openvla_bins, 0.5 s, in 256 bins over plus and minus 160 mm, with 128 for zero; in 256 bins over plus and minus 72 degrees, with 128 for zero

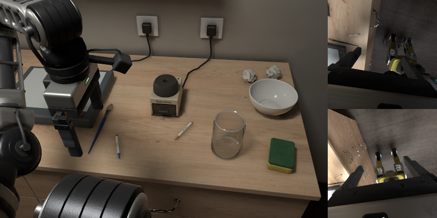R -36 230 346, 4 73 68, -16 68 -72, 110. L -143 30 566, 5 73 68, -15 68 -72, 110. Camera 705, -4 -73 -68

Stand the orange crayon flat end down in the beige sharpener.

128 128 128 128 128 128 255 160 118 183 127 116 116 220
